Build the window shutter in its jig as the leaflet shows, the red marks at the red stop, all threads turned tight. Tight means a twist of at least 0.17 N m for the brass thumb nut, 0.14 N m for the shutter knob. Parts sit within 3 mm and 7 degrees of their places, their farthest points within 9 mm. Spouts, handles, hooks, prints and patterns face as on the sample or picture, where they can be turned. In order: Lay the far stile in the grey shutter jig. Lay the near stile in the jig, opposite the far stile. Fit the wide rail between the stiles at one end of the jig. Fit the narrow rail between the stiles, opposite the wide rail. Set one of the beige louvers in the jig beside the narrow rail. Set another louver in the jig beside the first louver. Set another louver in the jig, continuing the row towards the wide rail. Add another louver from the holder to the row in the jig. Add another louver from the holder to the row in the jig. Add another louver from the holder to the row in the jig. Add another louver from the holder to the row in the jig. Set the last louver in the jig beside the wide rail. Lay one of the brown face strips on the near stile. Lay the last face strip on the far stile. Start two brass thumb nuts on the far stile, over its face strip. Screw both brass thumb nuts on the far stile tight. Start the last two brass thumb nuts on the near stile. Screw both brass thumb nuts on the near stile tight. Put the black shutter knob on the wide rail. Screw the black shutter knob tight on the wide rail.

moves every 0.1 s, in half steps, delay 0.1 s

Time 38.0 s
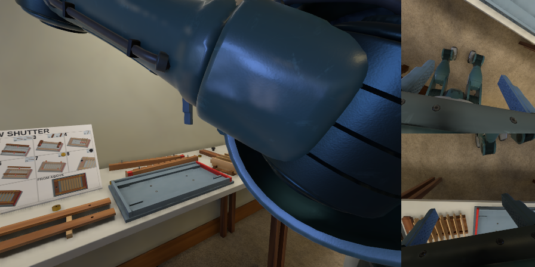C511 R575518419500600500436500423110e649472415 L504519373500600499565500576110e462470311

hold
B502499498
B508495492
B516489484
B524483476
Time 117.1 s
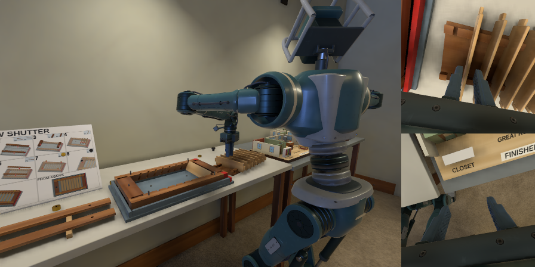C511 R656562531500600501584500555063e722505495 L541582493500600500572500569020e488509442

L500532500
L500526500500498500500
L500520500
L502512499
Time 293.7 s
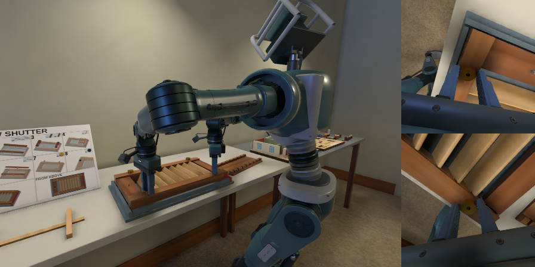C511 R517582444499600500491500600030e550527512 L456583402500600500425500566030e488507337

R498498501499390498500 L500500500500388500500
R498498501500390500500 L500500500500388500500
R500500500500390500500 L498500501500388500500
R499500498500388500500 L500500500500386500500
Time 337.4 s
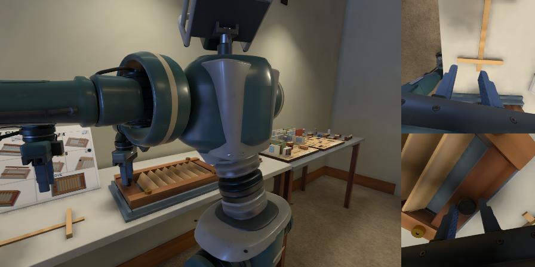C511 R432581417499600500506500400035e490517464 L399562368500600500458500591037e411504294

R500502500499476498500
hold
R500500500500500500500
hold
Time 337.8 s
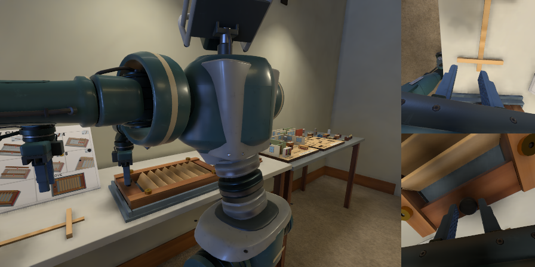C511 R432582417500600500535500406035e490516464 L399562368500600500458501591037e411504294

hold
R500500500500544500465
R500500500500590500500
R500500500500610500500
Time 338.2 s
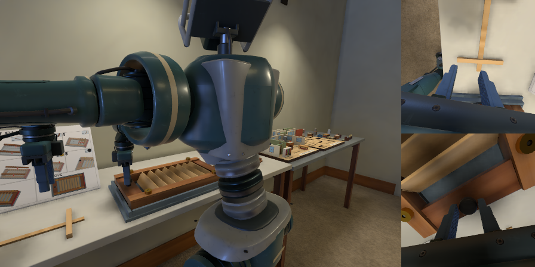C511 R432581417500600500524500403030e490516464 L399562368500600500458500591037e411504294

R500500500500610500500
R499500498500610500500
R499500498500610500500e501516498
R499500496498610501500
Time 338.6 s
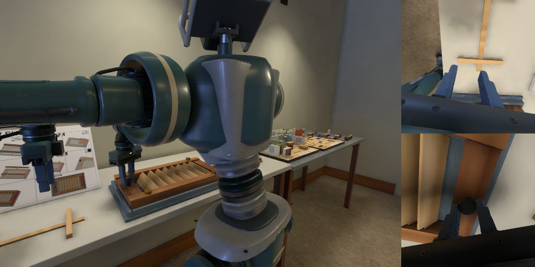C511 R432581417500600500447500415028e490517464 L399562368500600500458501591037e411504294

R499502496498612501500
R499502496499610502500
R499502496499608502500
R496502495499612502500
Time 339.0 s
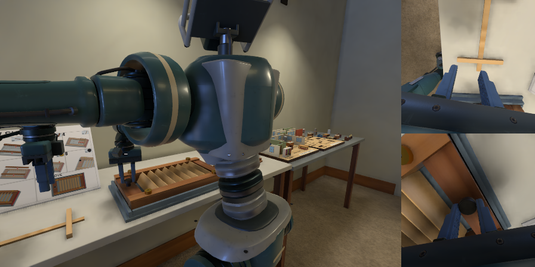C511 R432581417500600500402500478028e491520464 L399562368500600500458500591037e411505294

R496502495499610502500
R496502495499610502500
R494502495499610502500
R494502495501610502500e502522493
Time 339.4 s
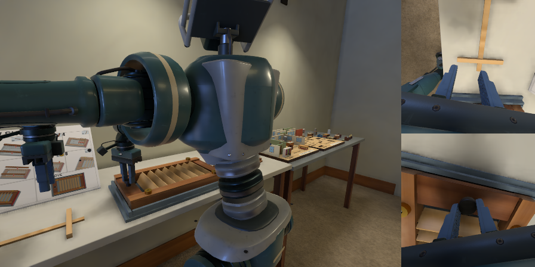C511 R432581417500600500422500563028e491523463 L399562368500600500458500591037e412505294

R493502496499610502500
R493502498499610502500
R493504498499610502500
R494504500499610502500
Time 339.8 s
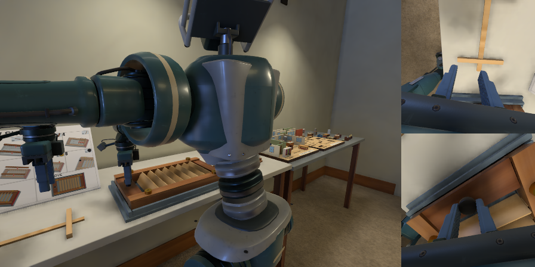C511 R433581417501600501481499598028e492526462 L399562368500600500458500591037e412505294

R494504500499610504500
R494504500501610502500
R494504502501610502500
R494504502501610502500e506526492
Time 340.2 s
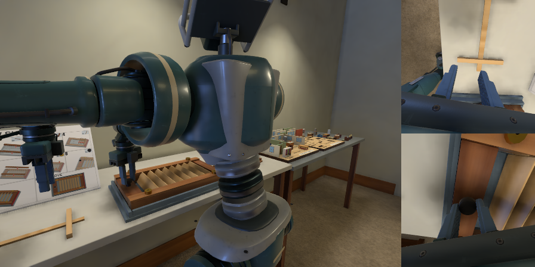C511 R432581416501600500558500582028e492529462 L399562368500600500458500591037e411505294

R495504504501610502500
R497504503502612501500
R497504503502610501500
R499504504502610499500
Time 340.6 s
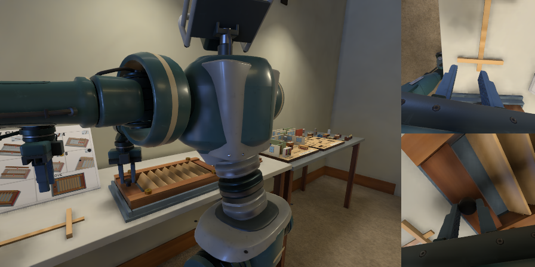C511 R432581416500600500599500515028e493534460 L399562368500600500458500591037e411505294

R499504504502604499500
R501504504502566499500
hold
R501504502499504498500
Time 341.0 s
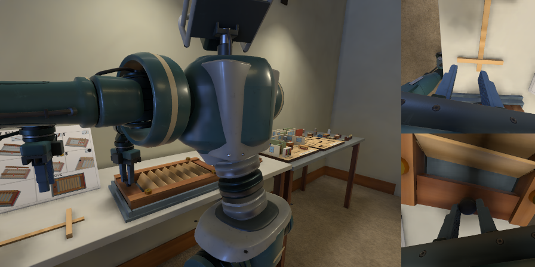C511 R431581416499600500587501450028e494537458 L399562368500600500458500591037e411505294

hold
hold
R501504502499456498510
R501504502499410498507
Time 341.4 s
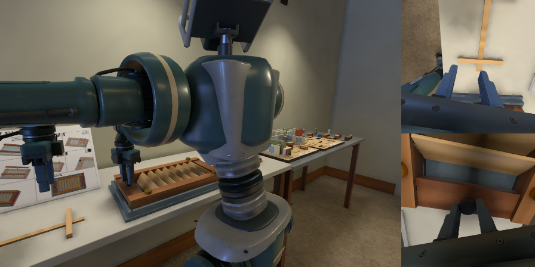C511 R432581416499600500591501458030e494537458 L399562368500600500458500591037e411505294

R501502502500390500500
R501498502500390500500
R500498500498390501500e499484509
R498500501498388499500
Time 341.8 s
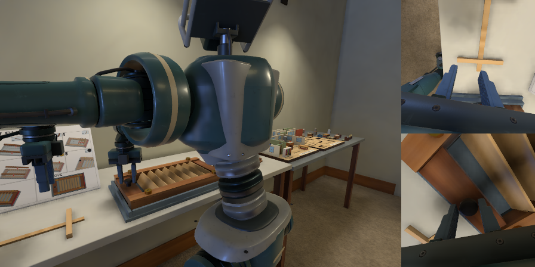C511 R432582417499600500593501536035e493532461 L399562368500600500458500591037e411505294

R498500501500390500500
R500498500500390500500
R500498500500390500500
R500500500500390500500
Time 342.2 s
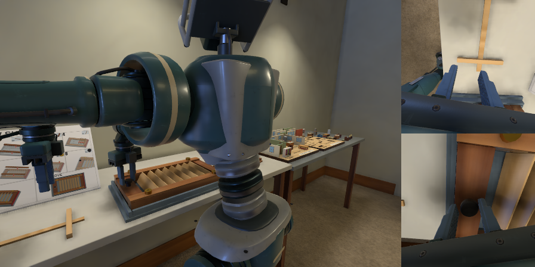C511 R432581417500600500548500588035e492529462 L399562368500600500458500591037e411505294

R500500500498390501500
R500500500498390501500
R498498501500390500500
R498498501500390500500
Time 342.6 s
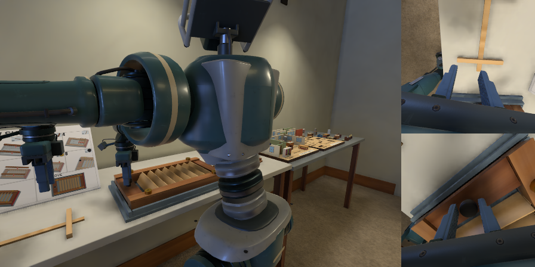C511 R432581417499600500461500592035e491524463 L399562368500600500458501591037e411505294

R500500500500390500500
R500500500500388500500e498492501
R500500500500388500500
R500500500500392500500
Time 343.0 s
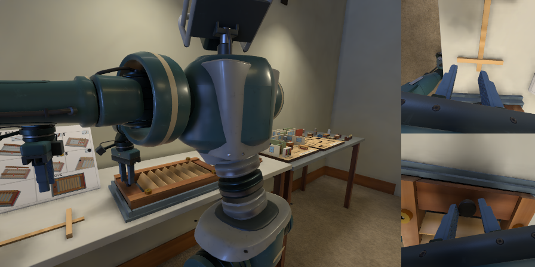C511 R432581417499600500411499545035e491522463 L399562368500600500458500591037e411504294

R500500500500390500500
R500498500499390498500
R500498500499390498500
R498498499500390500500
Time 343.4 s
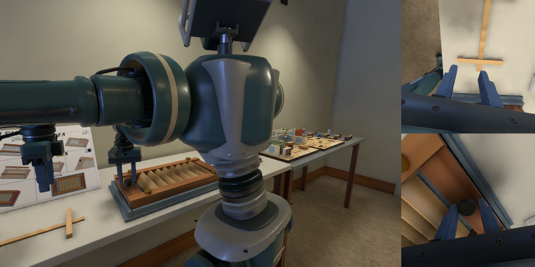C511 R432581417500600500405500467035e490520464 L399562368500600500458501591037e411504294

R498500499500388500500
R500500500500388500500
R498500501500390500500
R498500501500390500500
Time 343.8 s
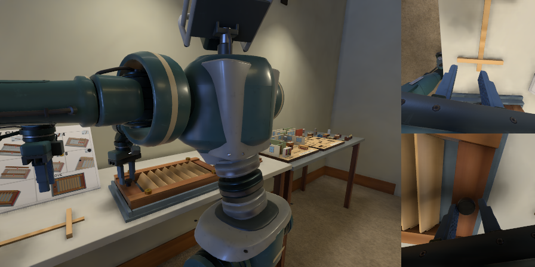C511 R431581417500600500468500405035e490517464 L399562368500600500458501591037e411504294

R500500500500390500500
R502500499500396500500
R500500500500434500500
R500498500500476500500
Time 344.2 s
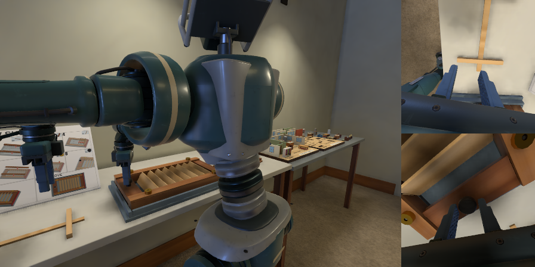C511 R432581416499600500532500405035e490515464 L399562368500600500458500591037e411504294

hold
R500500500
R500500500500508500465
R500500500500544500500e499512498
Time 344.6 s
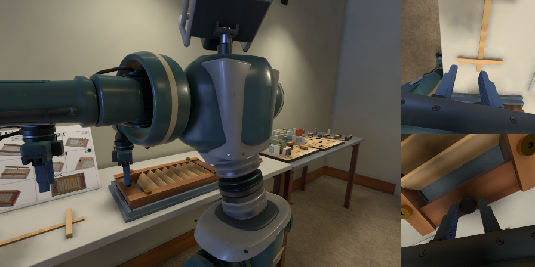C511 R432581417499600500534500406034e490515464 L399562368500600500458500591037e411504294

R500500500500584500500
R500502500500606500500
R499502498498610501500
R499502498498610501500
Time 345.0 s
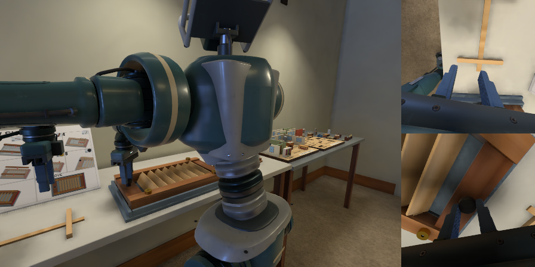C511 R432581417499600501476501403028e490517464 L399562368500600500458500591037e411505294

R499502496498610501500
R499502496498612501500
R498502494498610501500
R498502494498612501500
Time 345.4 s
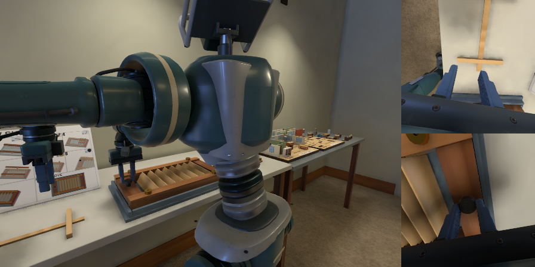C511 R432581417500600501413500450028e490518464 L399562368500600500458500591037e411505294

R498502492499610502500
R496502493499610502500e503520497
R496502493499610502500
R494502494499610504500
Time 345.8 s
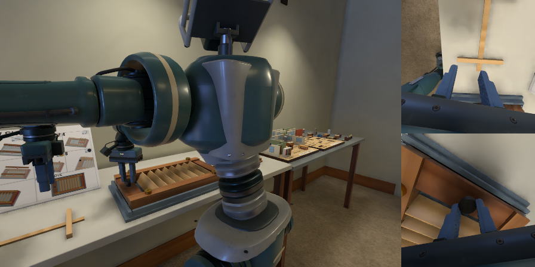C511 R432581417501600501404501527028e491521463 L399562368500600500458500591037e412505294

R494502494499610504500
R492504494499610504500
R493504496499610504500
R493504496499610504500
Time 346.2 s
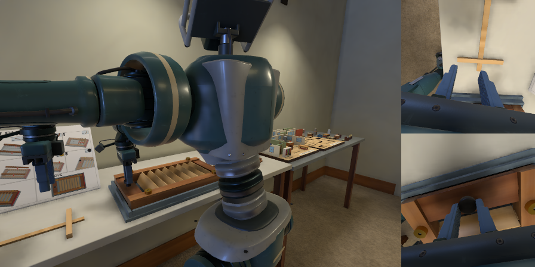C511 R433581417501600501453500588028e491523463 L399562368500600500458500591037e411505294

R491504497499610502500
R491504499499610502500e505524494
R492504500499612504500
R492506500499612504500
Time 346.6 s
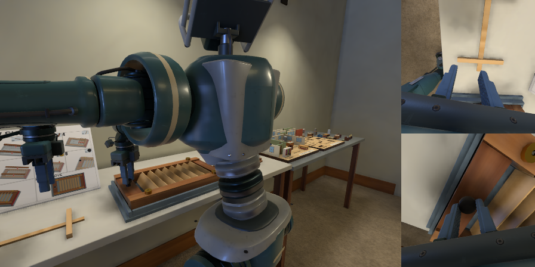C511 R433581416501600501530499595028e491527462 L399562368500600500458500591037e412505294

R492506502499612502500
R492506502501610502500
R495506504501610502500
R495506504502610501500
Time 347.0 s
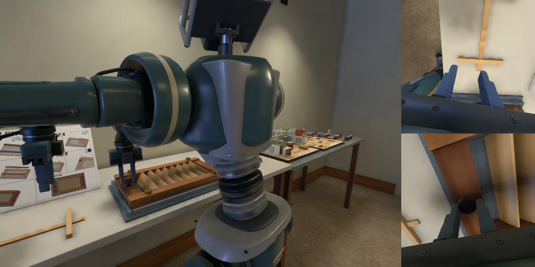C511 R432581416500600500589500545027e492531461 L399562368500600500458500591037e411505294

R497506503502612501500e507528488
R497506505502612499500
R499506504502602499500
R501506504502566499500
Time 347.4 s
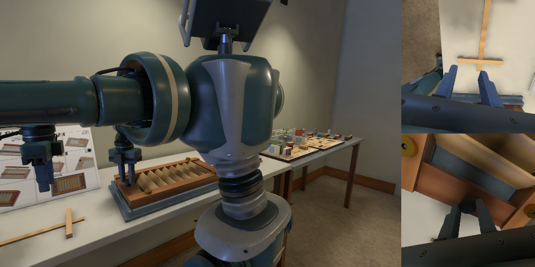C511 R431581416499600500594501467028e493535459 L399562368500600500458500591037e411504294

R501506504499528498500
hold
hold
R501506504499454498510
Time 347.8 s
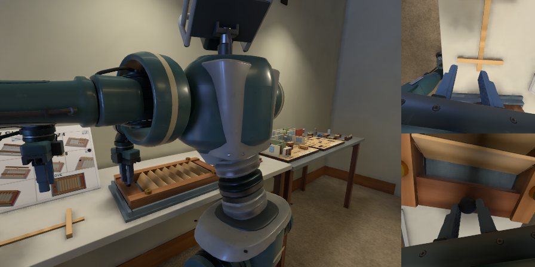C511 R431581416499600500586501448028e494537458 L399562368500600500458500591037e411505294

R501506504499410498508
R501502502499390498500
R500498500500390500500
R500498500500390500500
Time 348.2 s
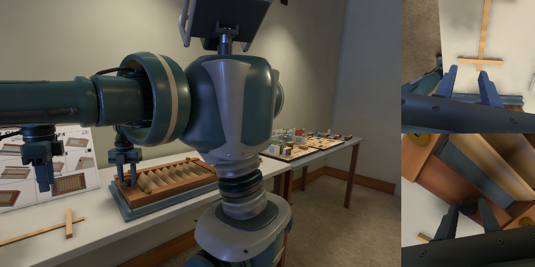C511 R431581416500600500600500507036e493534460 L399562368500600500458501591037e411505294

R500498500500390500500
R498498501500390500500
R498500501498390501500
R500500500498390501500
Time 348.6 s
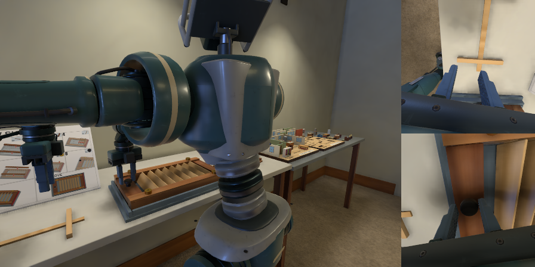C511 R431581417499600500556500583036e492528462 L399562368500600500458500591037e411505294

R500498500500390500500e497488503
R500498500500388500500
R499500498499390498500
R498500501500390500500
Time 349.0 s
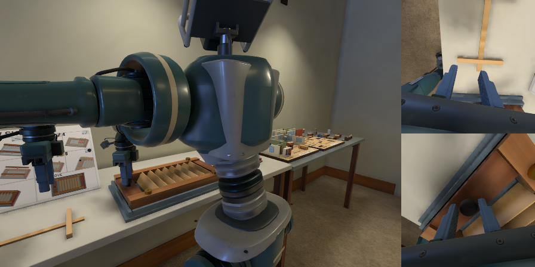C511 R431581416500600500489500599036e492526462 L399562368500600500458501591037e411505294

R500498500500390500500
R500498500500390500500
R500498500498390501500
R500500500498390501500
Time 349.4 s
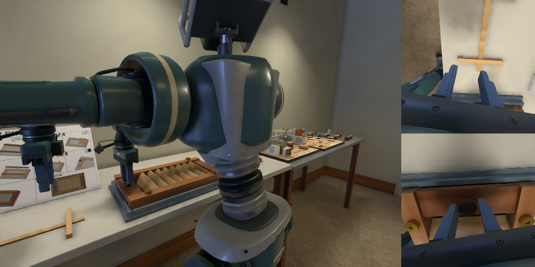C511 R431581416500600500421500561036e491522463 L399562368500600500458500591037e411505294

R498500501500390500500
R498500499500388500500
R499498498500390500500
R501500502500390500500
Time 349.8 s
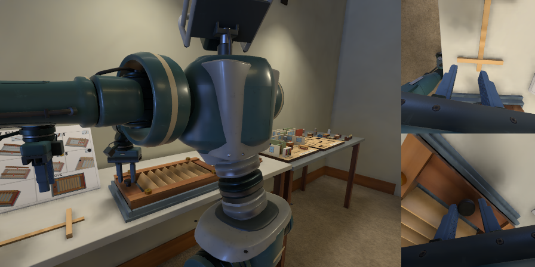C511 R431581416500600500401499486036e490519463 L399562368500600500458500591037e411505294

R499500502500390500500
R500500500500390500500
R499498498500388500500e500498500
R500498500500390500500
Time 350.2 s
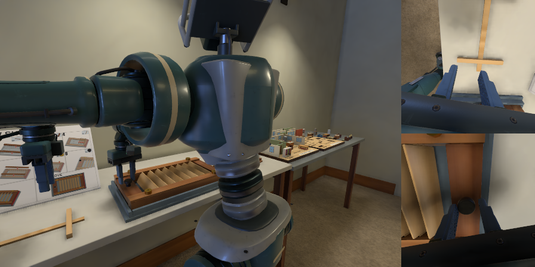C511 R431581416499600500441499419036e490517464 L399562368500600500458500591037e411505294

R500500500500390500500
R500500500500390500500
R499500498500396500500
R500500500500434500500
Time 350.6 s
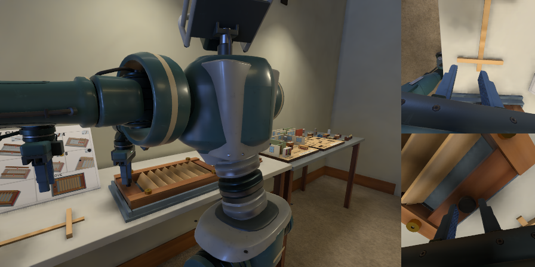C511 R431581416499600500517500402036e490516464 L399562368500600500458500591037e411505294

hold
hold
R500500500500500500500
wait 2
R500500500500544500465
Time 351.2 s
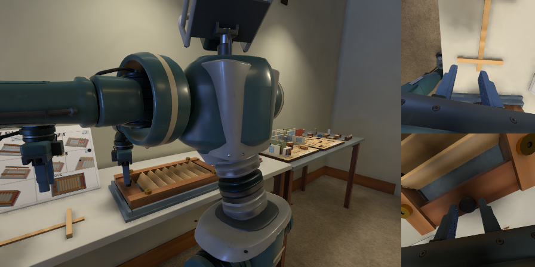C511 R431581416499600499536500407036e490516464 L399562368500600500458500591037e411505294

R500500500500586500500
R500500500500606500500
R500500500500606500500
R501500498500606500500
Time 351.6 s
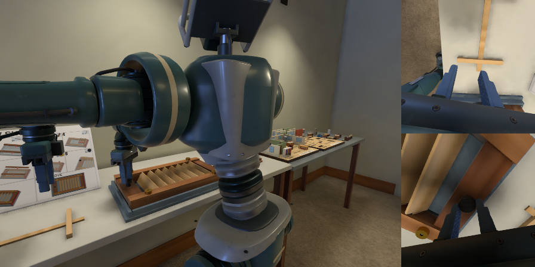C511 R431581417499600500478500402027e490516464 L399562368500600500458501591037e411505294

R501500496500606500500
R500500494498606501500
R498500494498608501500e504518499
R498500492496606501500
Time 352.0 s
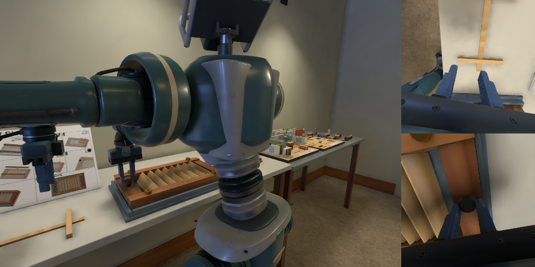C511 R432581417500600501416501446027e490517464 L399562368500600500458501591037e411505294

R498500492497606503500
R496500493497606503500
R495500491499608502500
R493502492499608502500
